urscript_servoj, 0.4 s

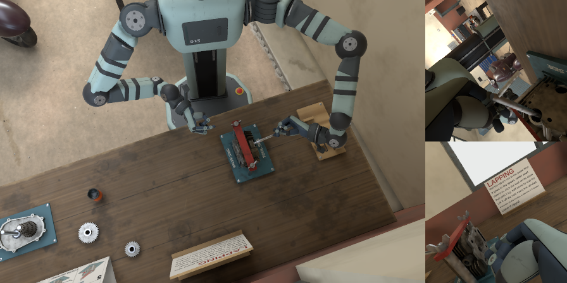R joints 50 45 57 131 -67 25 -70, 379 -14 100, 28 94 -17, 96 -29 -2, 0, tips 17 37 67, 15 40 104, 5 37 62, -8 34 55. L joints 102 50 48 78 29 -87 126, 449 197 141, 18 -94 -28, 98 16 10, 0, tips 13 -52 97, 18 -36 103, 4 -24 95, -9 -37 47. Torso joints 770. Base. Camera 834 -45 1335, -31 2 -95, 13 99 -2
servoj([0.8672, 0.7790, 0.9985, 2.2879, -1.1761, 0.4382, -1.2216]) # right
rq_move(255) # right
set_thumb([0.017, 0.037, 0.067]) # right
set_index([0.015, 0.040, 0.104]) # right
set_middle([0.005, 0.037, 0.062]) # right
set_ring([-0.008, 0.034, 0.055]) # right
servoj([1.7867, 0.8733, 0.8335, 1.3693, 0.5023, -1.5234, 2.1938]) # left
rq_move(255) # left
set_thumb([0.013, -0.052, 0.097]) # left
set_index([0.018, -0.036, 0.103]) # left
set_middle([0.004, -0.024, 0.095]) # left
set_ring([-0.009, -0.037, 0.047]) # left
set_torso([0.770])
set_base([0.000, 0.000, 0.0000])

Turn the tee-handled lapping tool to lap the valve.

servoj([0.8633, 0.7770, 0.9987, 2.2909, -1.1808, 0.4375, -1.2302]) # right
set_thumb([0.018, 0.037, 0.068]) # right
servoj([1.9790, 0.8915, 0.6539, 1.5311, 0.4599, -1.3392, 2.0004]) # left
set_thumb([0.020, -0.072, 0.081]) # left
set_index([0.014, -0.021, 0.094]) # left
set_middle([0.003, -0.023, 0.094]) # left
set_ring([-0.009, -0.036, 0.047]) # left
set_base([0.000, 0.000, 0.0001])
